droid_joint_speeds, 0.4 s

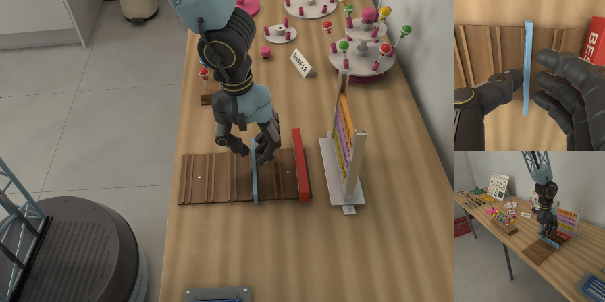R joints -5 57 -5 100 16 18 -18, 746 21 79, 9 1 -100, 99 10 9, 13, tips 0 -19 175, 30 17 178, 0 17 178, -30 17 178. Torso joints 688. Camera 822 -573 762, -14 64 -75, 99 10 -10

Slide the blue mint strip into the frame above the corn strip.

[0.02, 0.07, 0.01, -0.04, 0.00, -0.03, -0.01, 0.92, 0.000, 0.000, 0.000, 0.000, 0.000, 0.000, 0.000, 0.000, 0.000, 0.000, 0.000, 0.000, 0.000]
